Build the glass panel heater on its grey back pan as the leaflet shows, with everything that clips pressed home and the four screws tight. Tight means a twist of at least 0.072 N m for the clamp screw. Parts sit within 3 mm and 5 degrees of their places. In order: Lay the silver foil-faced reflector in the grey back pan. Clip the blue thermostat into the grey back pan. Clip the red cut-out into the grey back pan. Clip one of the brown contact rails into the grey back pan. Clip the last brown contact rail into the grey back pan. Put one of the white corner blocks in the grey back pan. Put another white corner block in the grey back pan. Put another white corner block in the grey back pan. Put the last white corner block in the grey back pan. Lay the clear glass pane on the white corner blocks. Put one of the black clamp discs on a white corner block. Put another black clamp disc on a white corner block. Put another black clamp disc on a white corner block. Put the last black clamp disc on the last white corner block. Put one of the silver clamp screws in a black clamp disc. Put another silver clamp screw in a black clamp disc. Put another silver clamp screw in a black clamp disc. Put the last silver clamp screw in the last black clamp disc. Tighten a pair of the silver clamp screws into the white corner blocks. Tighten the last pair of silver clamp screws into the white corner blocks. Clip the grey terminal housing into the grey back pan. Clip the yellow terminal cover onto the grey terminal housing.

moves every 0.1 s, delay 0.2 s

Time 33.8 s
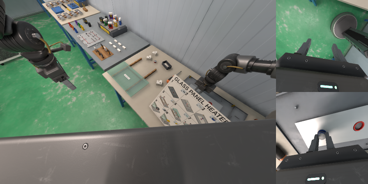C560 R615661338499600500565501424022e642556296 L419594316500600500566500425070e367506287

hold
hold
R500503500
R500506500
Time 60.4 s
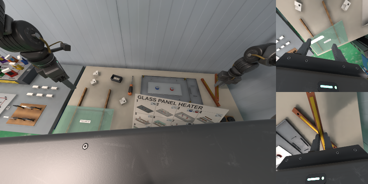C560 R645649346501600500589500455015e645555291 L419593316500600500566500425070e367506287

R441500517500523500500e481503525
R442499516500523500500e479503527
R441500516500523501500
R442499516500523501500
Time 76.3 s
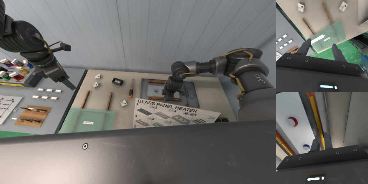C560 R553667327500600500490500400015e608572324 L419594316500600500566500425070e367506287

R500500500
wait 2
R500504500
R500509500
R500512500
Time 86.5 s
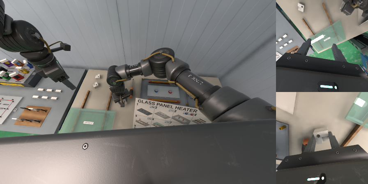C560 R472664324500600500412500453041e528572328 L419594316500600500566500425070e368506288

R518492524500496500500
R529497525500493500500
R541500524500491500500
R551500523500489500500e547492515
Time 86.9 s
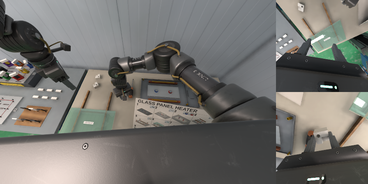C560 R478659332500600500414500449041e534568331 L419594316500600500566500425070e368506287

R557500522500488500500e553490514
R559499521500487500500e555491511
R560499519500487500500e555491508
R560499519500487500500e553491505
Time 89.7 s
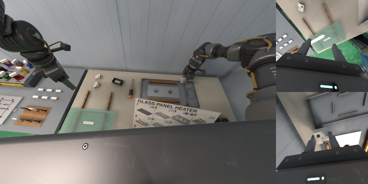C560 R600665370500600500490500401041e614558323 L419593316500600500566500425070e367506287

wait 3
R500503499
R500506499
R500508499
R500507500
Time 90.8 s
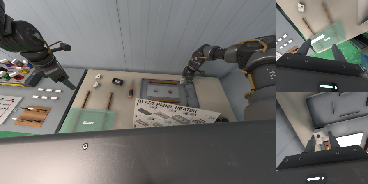C560 R600668370500600500490500400041e613561323 L419593316500600500566500425070e367506287

hold
hold
R500502500
R500506500
R500508500
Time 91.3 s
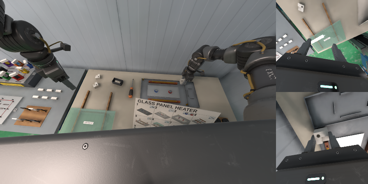C560 R601669370500600500491500400041e613561323 L419593316500600500566500425070e367506287

R500508500
R500506499
R500505499
R500502500
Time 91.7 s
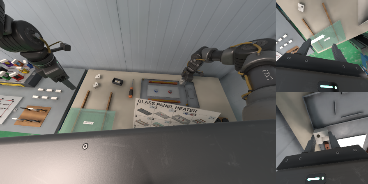C560 R601672370500600500491500400041e612564323 L419593316500600500566500425070e367506287

hold
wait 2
R500500500500500501510
hold
hold
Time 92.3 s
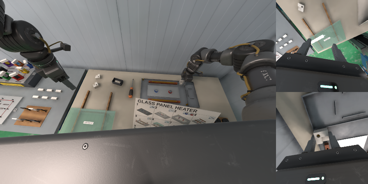C560 R600673370500600500491500400041e612564323 L419593316500600500566500425070e367506287

hold
R500498500
R500495500
R500489500
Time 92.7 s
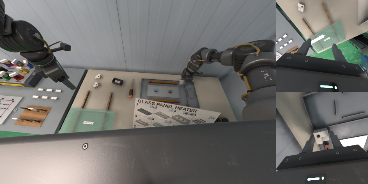C560 R600673370499600500491500400051e612564323 L419593316500600500566500425070e367506287

R500482499
R500478499500500500506
R500479499
R500483500
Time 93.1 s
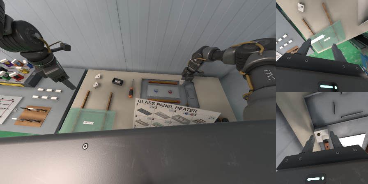C560 R600668370499600500491500400051e614560322 L419593316500600500566500425070e367506287

R500488500
R500493501
hold
hold
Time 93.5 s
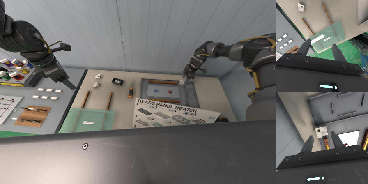C560 R601662370499600500490500400057e615557322 L419593316500600500566500425070e367506287

hold
B500500496
B500500485
B501500469
R502500499 L502500500 B501500453
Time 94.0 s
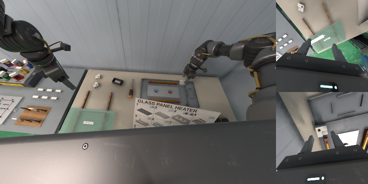C560 R601662371499600500491500400057e616557321 L419593316500600500566500425070e368506288

R504501499500501500500 L504499501 B501500441
B501500431
L502499500 B502500427
B502500427
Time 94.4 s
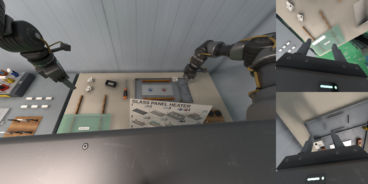C560 R601662370500600500490500401057e618556318 L420594316500600500566500425070e370506291

R499499499 B501500431
B501500439
B501500450
B501500465
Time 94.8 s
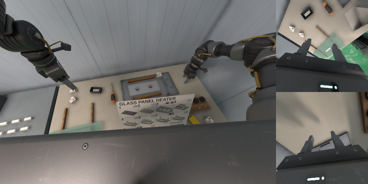C560 R601662370500600500490500401057e618556319 L420593316500600500566500425070e369506290

R498500500 B500500481
R497499501
L497500499
R498499500
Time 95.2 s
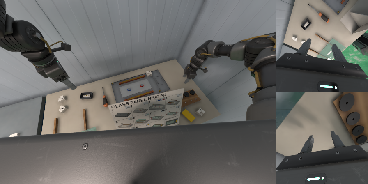C560 R600662370499600500490500401057e615557321 L419593316500600500566500425070e367506288

L499500499
hold
hold
hold
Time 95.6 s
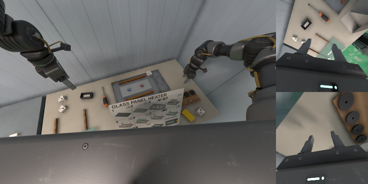C560 R601662370500600500490500401057e616557322 L419593316500600500566500425070e368506287

hold
hold
R500500498500499500500
R502500494500498500500
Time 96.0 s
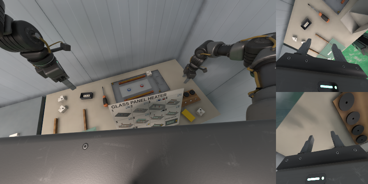C560 R601662370500600500490500401057e615557322 L419593316500600500566500425070e367506287

R504499487500496500500
R506499480500494500500
R508499469500490500500e527499481
R510498460500487500500e533499475
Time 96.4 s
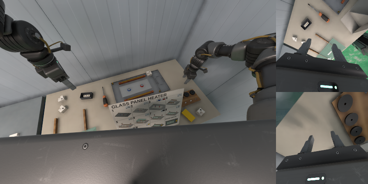C560 R601662367500600500493500400057e619556319 L419593316500600500566500425070e367506287

R513498451500484500500e538499468
R514498448500483500500e539501462
R515498444500482500500e537501461
R515498444500482500500
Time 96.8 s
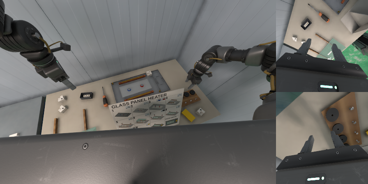C560 R605661352500600500511500401057e633555307 L419593316500600500566500425070e367506287

R515498444499481500500
R514498445499482501500
R514498447499482501500
R514499448500483500500e524505454
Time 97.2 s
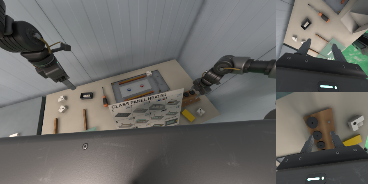C560 R610661330500600500535500406057e645555292 L419594316500600500566500425070e367507288

R512502454500485500500e519506459
R510505462500488500500e514504467
R507510472499491500500
R505514480499493500500
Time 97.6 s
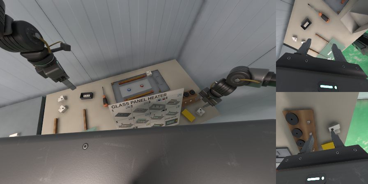C560 R615660312500600500554500416057e652556276 L419593316500600500566500425070e367506288

R503516488
R503515493500498500500
R501512497
R500507498
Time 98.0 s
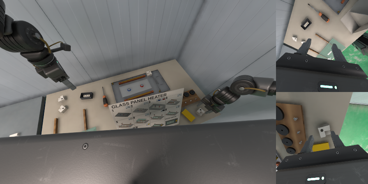C560 R617666304500600500561500421057e653558273 L419594316500600500566500425070e367506287

R499503500
R500501500
hold
hold
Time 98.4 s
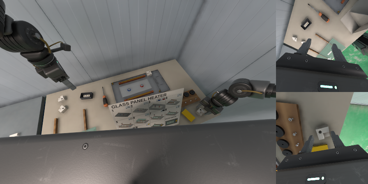C560 R617668304500600500561500421057e653559273 L419594316500600500566500425070e367506288

hold
R502502499500499500500
R504505497500498500500
R504510497
R502513498
R500512500e500508500
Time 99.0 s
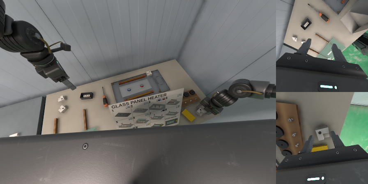C560 R618670303500600500562500422057e653559273 L419594316500600500566500425070e367506287

R500509500e499507501
R500505500
hold
hold
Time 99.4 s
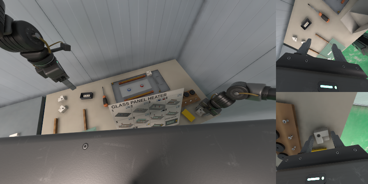C560 R618674303500600499563500422057e653562274 L419593316500600500566500425070e367506287

R500500500500499500460
R500500500500499500460
R500500500500500500460
R500500500500500500460
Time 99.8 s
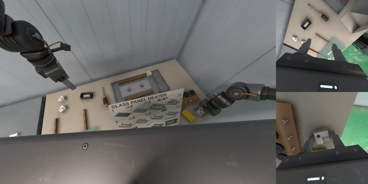C560 R618674303500600500563500423051e653562274 L419593316500600500566500425070e367506287

R500500500501500500490
R500500500501500500490
R500500500500500500490
hold
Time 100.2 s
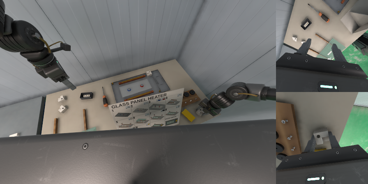C560 R618674303500600500563500422041e653562274 L419593316500600500566500425070e367506287

R500500500
hold
hold
hold
hold
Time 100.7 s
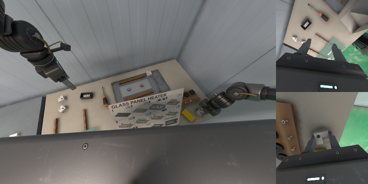C560 R618674303500600500563500423041e653562274 L419593316500600500566500425070e367506287

R500497500
R500494500
R499486500500501500500
R499480501500502500500
R496473506500504500500
R492472512500507500500
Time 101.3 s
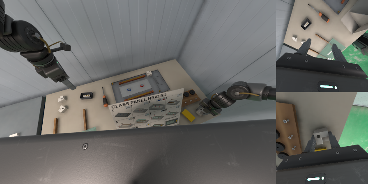C560 R618671303500600500563500422041e653560272 L419593316500600500566500425070e367506287

R486475522500513500500
R480483531500518500500
R474490540500524500500
R470496546500527500500e476499550
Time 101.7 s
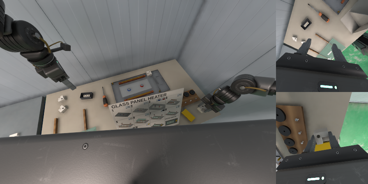C560 R615661309500600500553500415041e652558276 L419593316500600500566500425070e367506288

R468499548500530500500e471501552
R466499548500531500500
R463499545500532500500
R460500542500533500500
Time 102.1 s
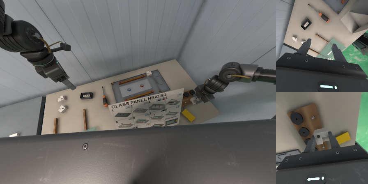C560 R604660326500600500519500402041e642558295 L419593316500600500566500425070e367506287

R456500537500535500500
R452500534500536500500
R448499527501537500500
R445499521501537500500e457508533
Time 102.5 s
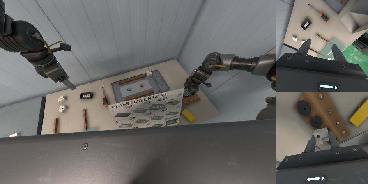C560 R588660342500600500475500403041e628562311 L419593316500600500566500425070e367506287

R443499513500537500500e458507529
R443499509500536500500e456508527
R446500505500534500500e459509522
R449501503500531500500e459505520
